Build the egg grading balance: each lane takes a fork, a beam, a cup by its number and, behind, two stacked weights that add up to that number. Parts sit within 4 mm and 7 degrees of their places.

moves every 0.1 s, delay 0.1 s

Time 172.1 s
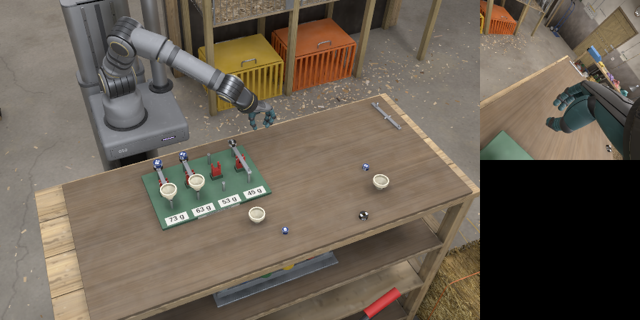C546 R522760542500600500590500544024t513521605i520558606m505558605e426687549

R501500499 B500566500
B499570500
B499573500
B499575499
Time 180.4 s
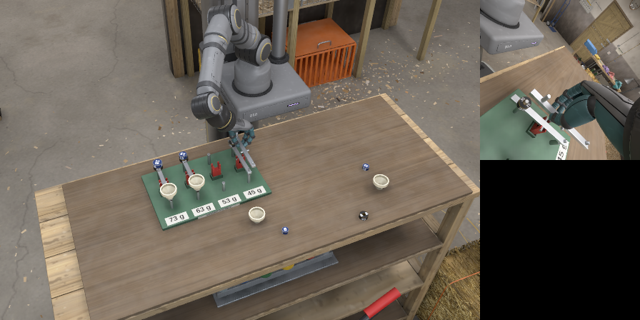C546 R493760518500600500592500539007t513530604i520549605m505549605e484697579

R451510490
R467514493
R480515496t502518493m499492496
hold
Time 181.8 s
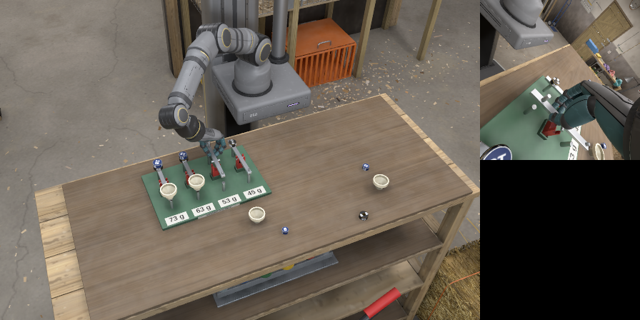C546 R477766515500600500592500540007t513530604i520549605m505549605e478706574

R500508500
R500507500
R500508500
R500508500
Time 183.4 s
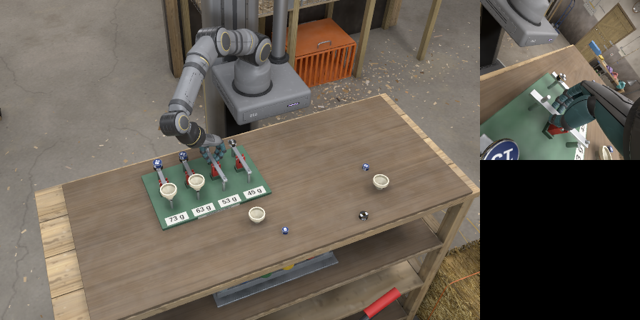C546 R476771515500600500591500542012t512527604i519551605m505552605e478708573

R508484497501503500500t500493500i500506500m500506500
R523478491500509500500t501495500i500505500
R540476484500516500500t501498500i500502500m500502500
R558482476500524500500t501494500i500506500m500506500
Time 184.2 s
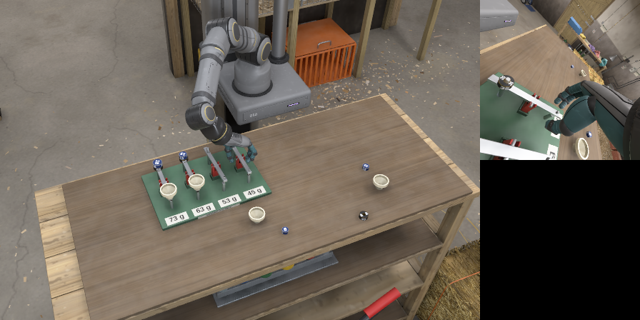C546 R506763502500600501600500501036t513516604i520564605m505564605e487700574

R584499466500535500500
R584499466500535500500
R584499466499535500500
R584499466499535500500
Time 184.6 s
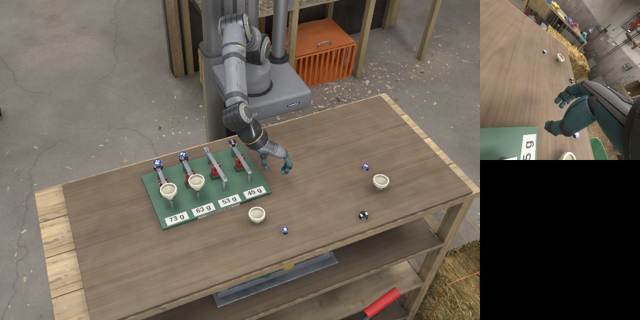C546 R531763492499600502594501465036t513515604i520564605m505564605e497697573

R584499466499535500500
R584499466499535500500
R584501466499535500500
R584508466498535500500
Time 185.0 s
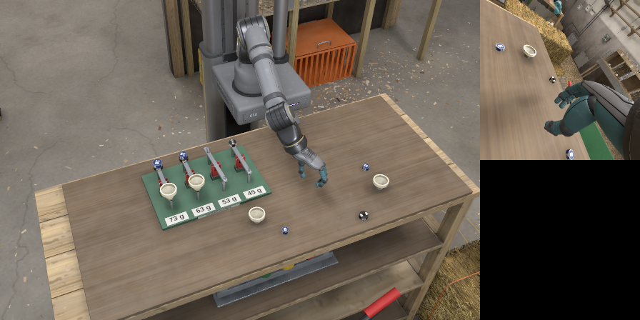C546 R556763482499600503575502434036t513515604i520564605m505564605e512699570

R583516466498534500500
R578528468498532500500
R570536472498528500500
R553536481498520500500
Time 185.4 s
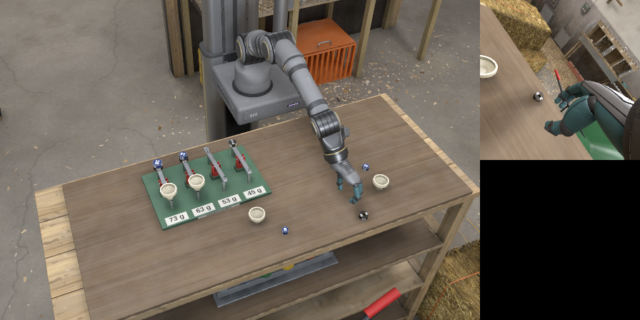C546 R576770473500600503552502415036t513515604i520564605m505564605e531713565

R535529489498513500500
R518519495
hold
hold
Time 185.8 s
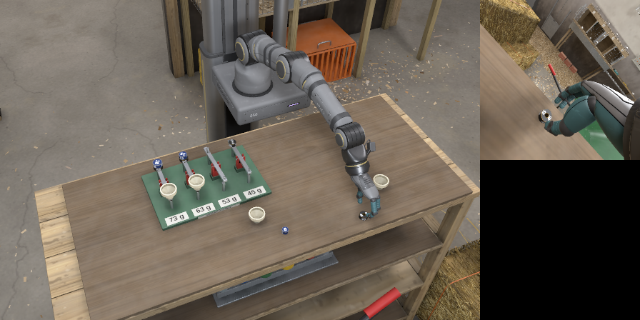C546 R585777471500600501543501410036t513515604i520564605m505564605e538724563

hold
hold
hold
R499506500
R498513500499500500500
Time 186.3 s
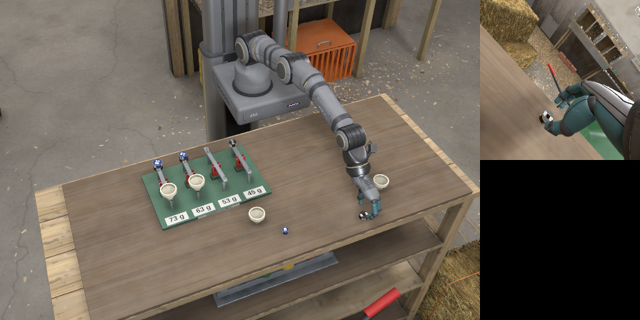C546 R586778471500600501542501409036t513515604i520564605m505564605e538725563

R498518500
R499518500
R499514500
R499510500
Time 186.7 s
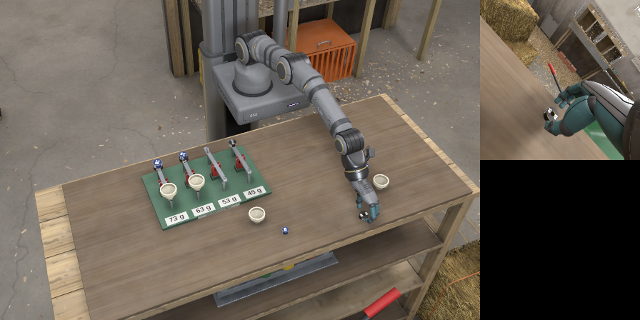C546 R585783471500600500542500409036t513515604i520564605m505564605e538725563

hold
hold
hold
Rt500503500i500497500m500497500
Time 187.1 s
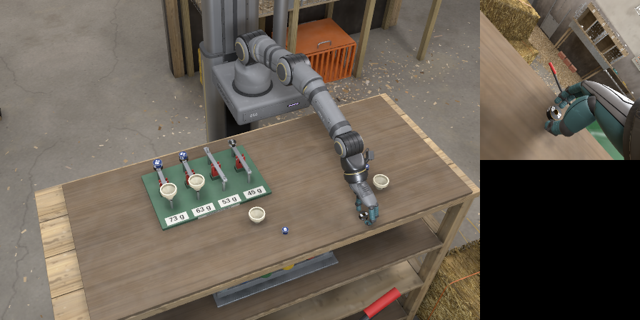C546 R585784471500600500542500409036t513515604i520564605m505564605e538725563

Rt500508500i500491500m500491500
Rt500512500i500488500m500488500
Rt500508500i500491500m500492500
Rt500503499i500498499m500499499
Rt501508498i499498498m500499498
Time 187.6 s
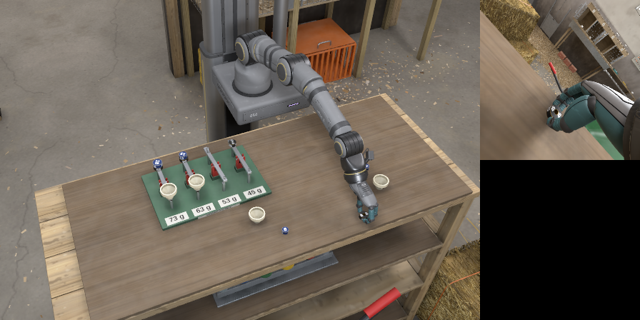C546 R585784471500600500542500409021t513522605i520555606m505555606e538725563

Rt501513496i499496498m500496497
Rt501512497
Ri499493498m500494498
Rt501511497
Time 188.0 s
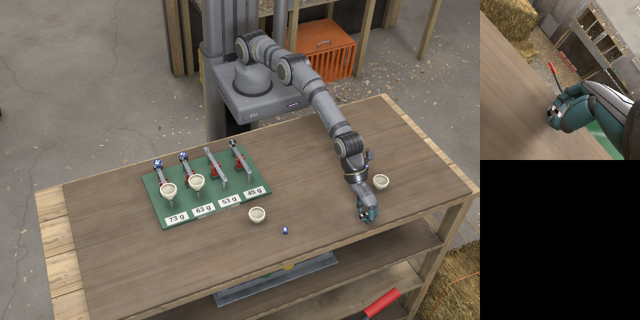C546 R585784471500600500542500409019t513524604i520556605m506555604e538725563

hold
hold
R499493501
R495486502500502500500
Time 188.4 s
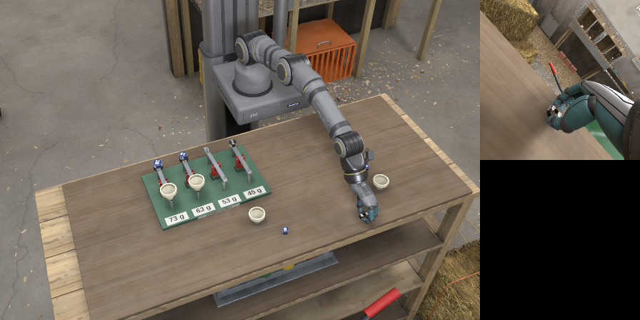C546 R585784471500600500542500409019t513524604i520556605m506555604e538725563

R485472507500507500500
R471460513500514500500
R455449520500522500500
R441444526500529500500
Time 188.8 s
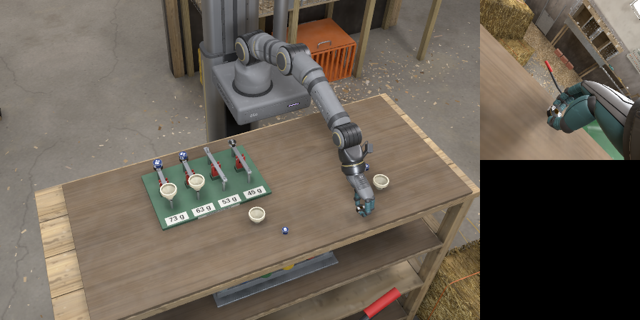C546 R579774473500600500532500405019t513524604i520556605m506555604e537713568

R432446530501533500500
R428452532501535500500
R426465533501536500500
R426478533501536500500
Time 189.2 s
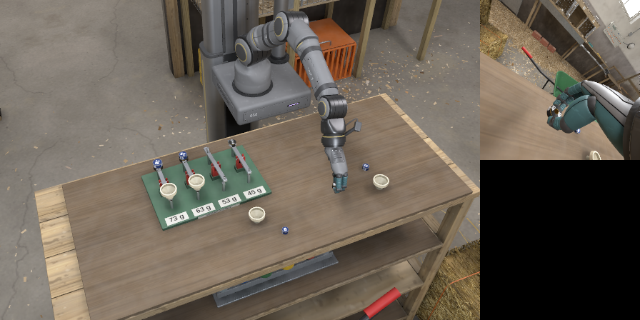C546 R559760482501600500499500400019t513524604i520556605m506555604e535695582

R426489533501536500500
R427495533501536500500
R427498533500536500500
R427499533500536500500
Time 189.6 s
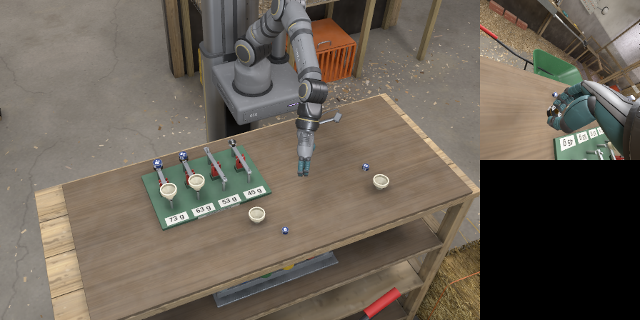C546 R537757492501600500463501407019t513524604i520556605m506555604e533688592

R427500533500536501500e498490520
R427500533501536501500e498493516
R427500533501536501500
R427499534501537500500
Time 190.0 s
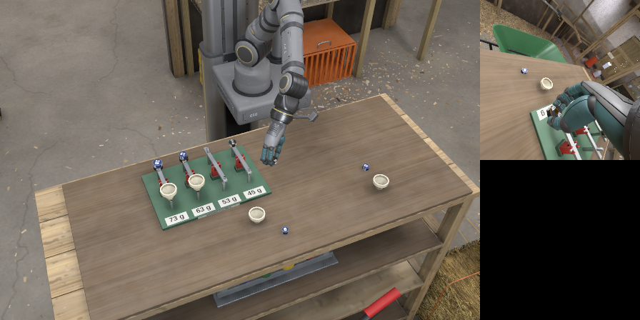C546 R515757502502600500431501427019t513524604i520556605m506555604e532685598

R427499534500536501500
R427499534500536501500
R427500534500536501500
R429501533500535501500
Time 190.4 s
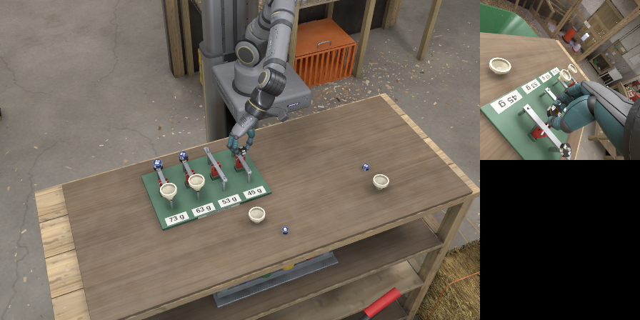C546 R493757513501600499409501458019t513524604i520556605m506555604e530683599

R436505530500532500500
R446510525500527500500
R463513517501519500500
R478514510
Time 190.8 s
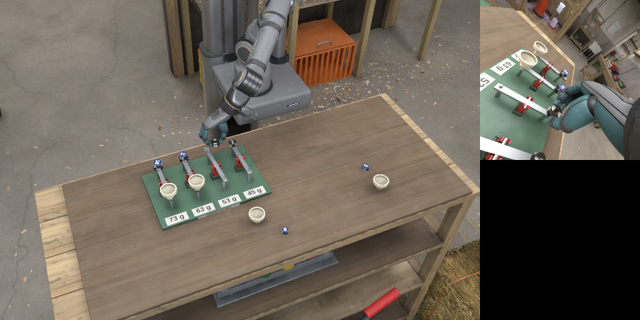C546 R476759521501600499401501487019t513524604i520556605m506555604e529685595

R489510505
R496506502500502501500
hold
hold
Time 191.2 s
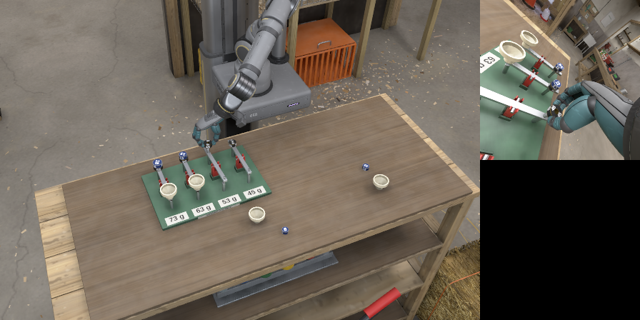C546 R473762522501600499400501491019t513524604i520556605m506555604e530686593

Rt500512497m499495499
hold
hold
R499502498500500498500
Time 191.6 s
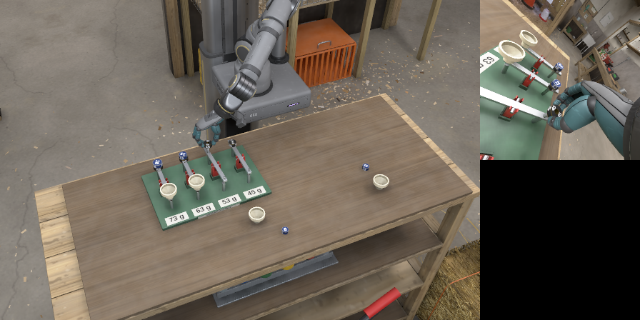C546 R473762522500600499400500491019t512524604i520556605m505555605e530686593

R498503497500500497500
R498506497
R499507498
R500508499
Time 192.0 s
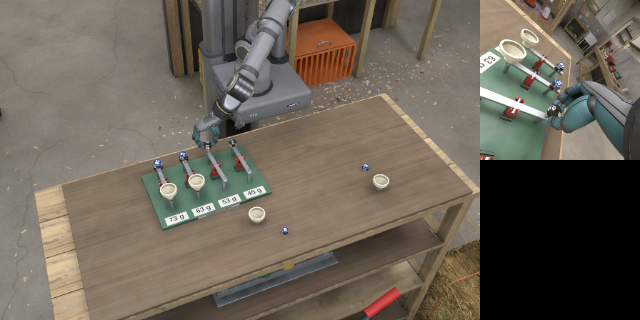C546 R473763521503600499400503491019t512524604i520556605m505555605e529686592

R500508500
R500508500
R499508500
R500508500
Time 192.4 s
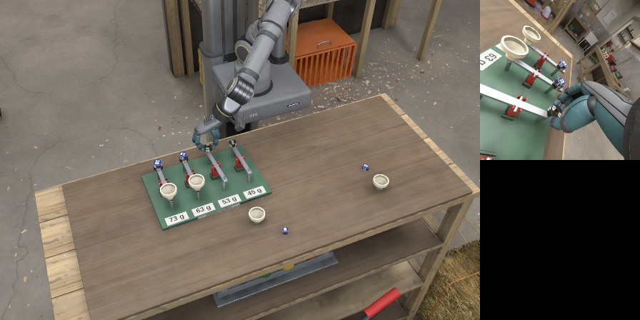C546 R473766521503600499400503491019t512524604i520556605m505555605e530687591

R500507500
R500507500
R500507500
hold
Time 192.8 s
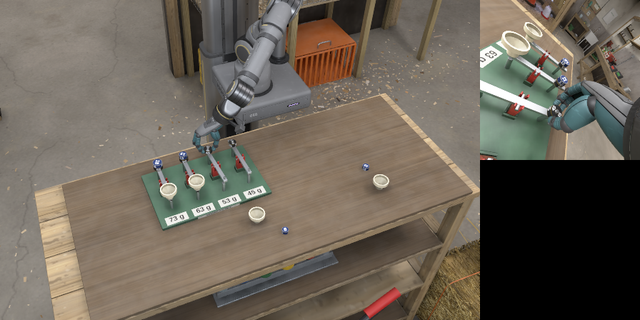C546 R473769522503600499400503491019t512524604i520556605m505555605e530688590

hold
hold
Rt501511497i500494499
R500500499t500505499i500497500m500498500
Rt500499500i500501500m500501500
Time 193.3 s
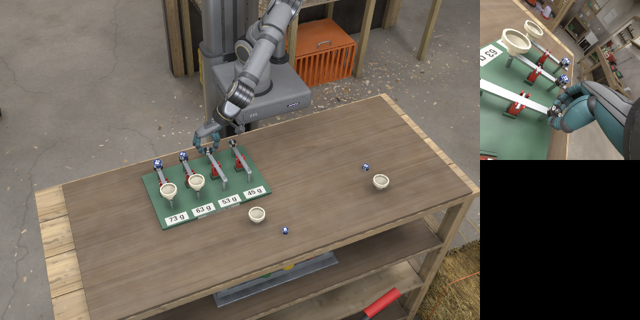C546 R473769522503600499400503491019t512524604i520556605m505555605e530688590

hold
Rt500498500i499502500m500502500
R499499499t500498500i500502500m500502500
R500492500t500496500i500504500m500504500
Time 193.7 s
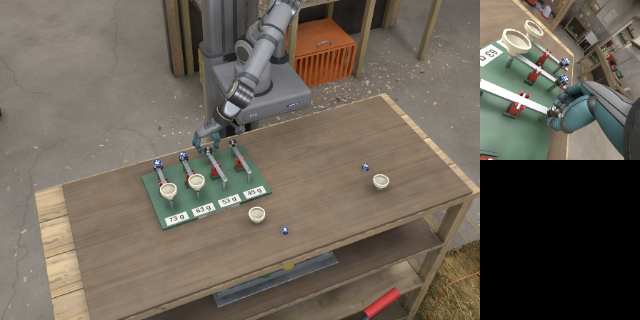C546 R473769521503600499400503491023t512522604i519557605m505557605e530688590

R502485499500499500500t500494500i500506500m500506500
R514477497500497500500i500504500
R529474493500494500500t501498500i500501500m501501500
R550479489500490500500
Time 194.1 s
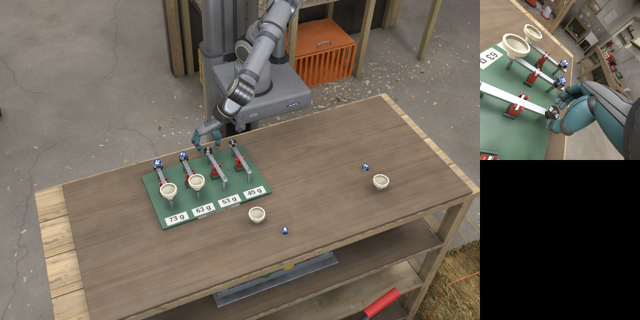C546 R475764521503600499401503490033t512517604i520563605m505562605e530686593

R568487486500486501500
R581494485501484501500
R588498486501483501500
R592499488500482500500
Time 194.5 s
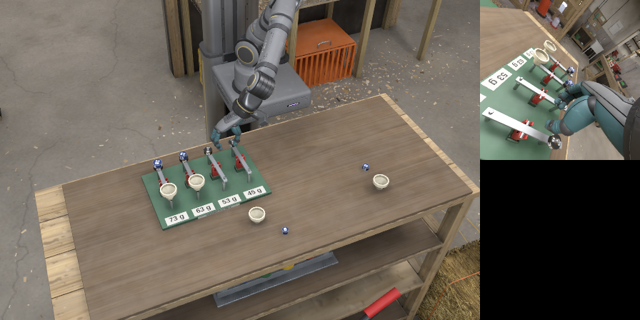C546 R494760517502600499403502476032t513517604i520562605m506561605e534685599

R593500491500482500500
R593500494500482500500
R593500496500482500500
R592500498500483500500
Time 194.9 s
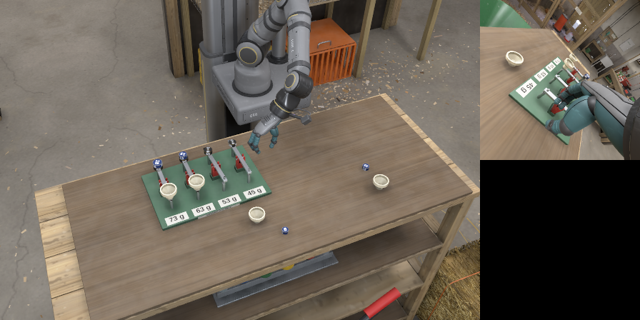C546 R522760514501600500409501459032t513517604i520562605m506561605e540687602

R591500500500482500500
R589500502500482500500
R587500503500482500500
R585502505500482500500
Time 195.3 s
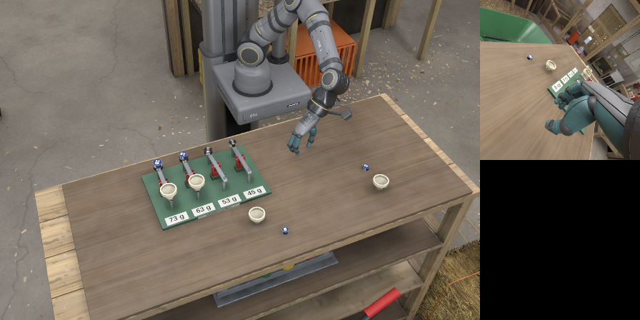C546 R550760514501600500418501442032t513517604i520562605m506561605e547691603

R583505506500482500500
R581515507500482500500
R578526508500483500500
R571537507500484500500
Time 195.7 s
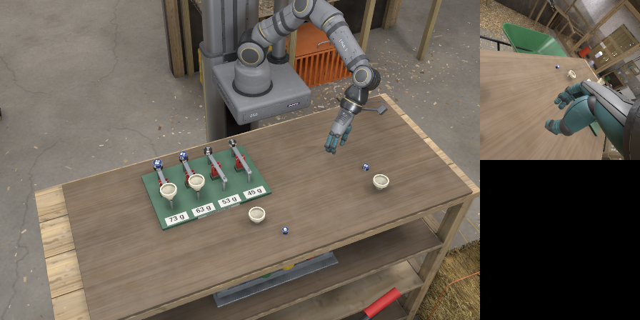C546 R575762516500600500430500428032t513517604i520562605m506561605e554698603

R561542507500486500500
R543538505500489500500
R526529503
R511517501
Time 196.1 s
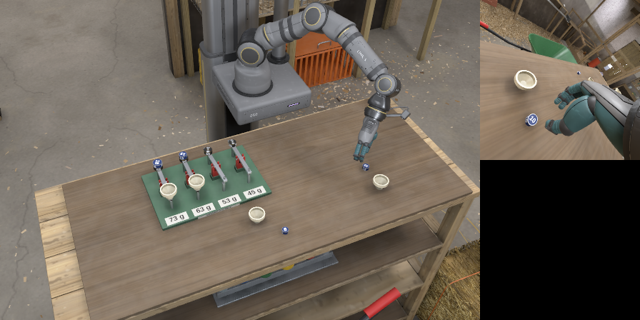C546 R593774518499600500441500419032t513517604i520562605m506561605e561707601

R504508500
hold
R499501500
hold
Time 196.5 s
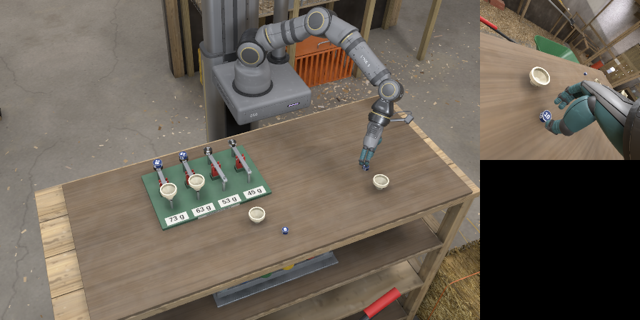C546 R596777519499600500443500418032t513517604i520562605m506561605e562708601

hold
hold
hold
R499499499
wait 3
R498506498500500499500
R498513498
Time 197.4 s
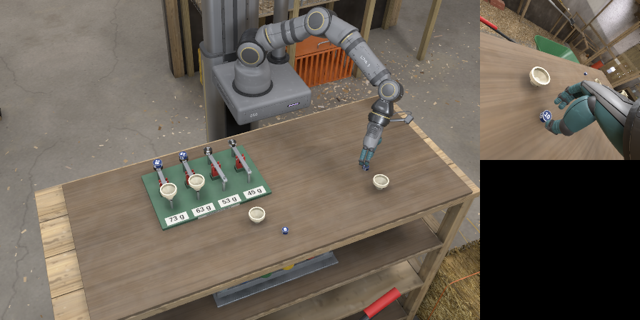C546 R595778518500600500443500418032t513517604i520562605m506561605e562708601

R498518498
R499519499
R499515499
R499510499
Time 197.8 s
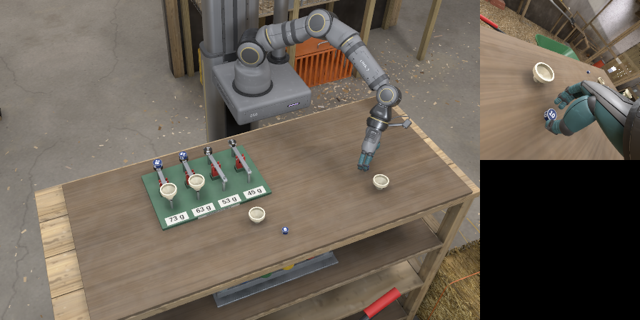C546 R595783518500600500443500418032t513517604i520562605m506561605e563710600

hold
R499502500
hold
R499500500t500503500i500498500m500497500
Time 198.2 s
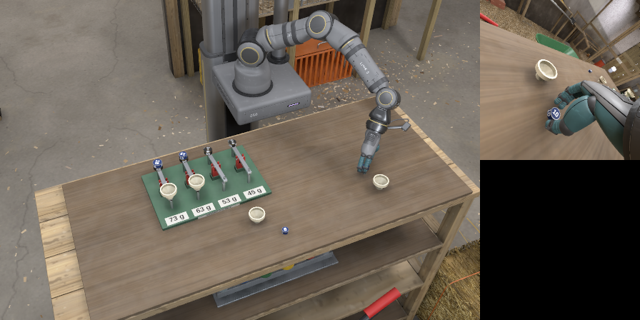C546 R595784518500600500443500418032t513517604i520562605m506561605e563711600

Rt500508500i500492500m500492500
Rt500512500i500489500m500488500
Rt500511500i500489500m500495500
Rt500503500i500495500m500494500
Ri500499500m499497499
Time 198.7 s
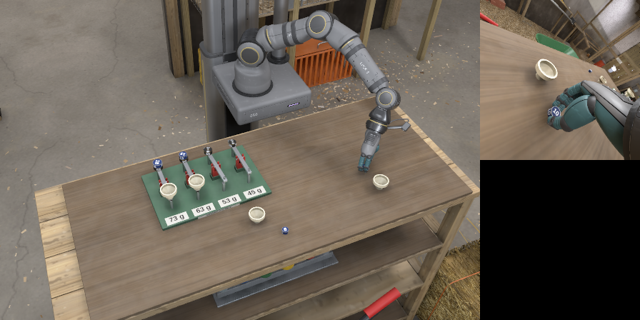C546 R595784518500600500443500418016t513524605i520553606m506553606e563711600

Rt501506498i499498499m499495498
Rt501512496i499496498m499494497
Rt501513496i499495498
Rt501513496i499494498m500493497
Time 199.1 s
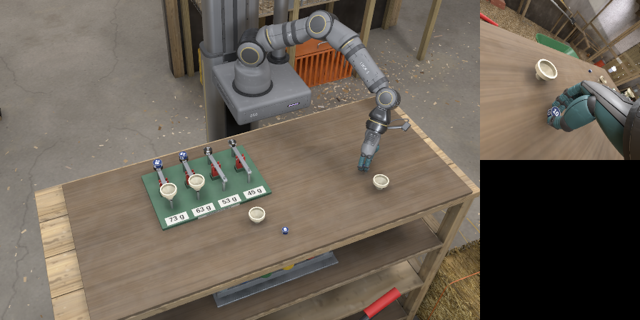C546 R595784518500600500443500418015t513525604i520552605m505552605e563711600

hold
Ri499493498
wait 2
R498494500
R495487500500501500500
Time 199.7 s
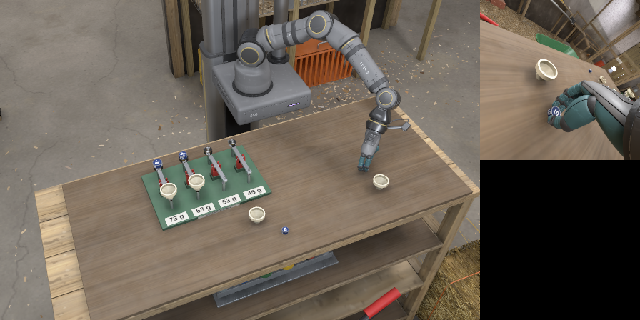C546 R595784518500600500443500418014t513525604i520552605m505552605e563711600

R485474501500504500500
R471463503500508500500
R455453505500513500500
R440448506500517500500
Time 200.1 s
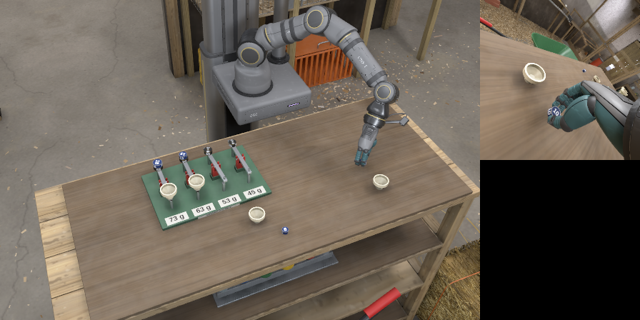C546 R589775519500600500438500422014t513525604i520552605m505552605e560704603

R431448508500520500500
R426452508500521500500e470465516
R424463509500522500500
R424475509500522500500
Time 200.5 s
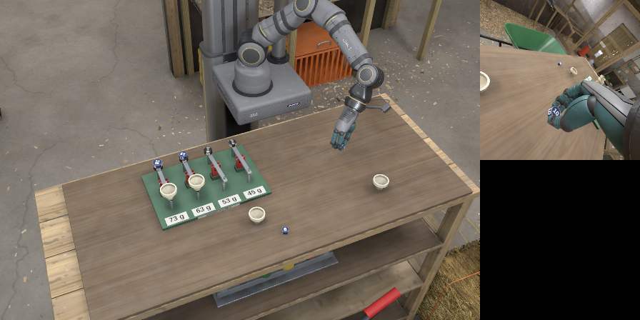C546 R568760521501600499423500436014t513525604i520552605m505552605e550693607

R424487509501522501500
R424494508501522501500
R424498508501522501500t500512496
R424499508500522500500
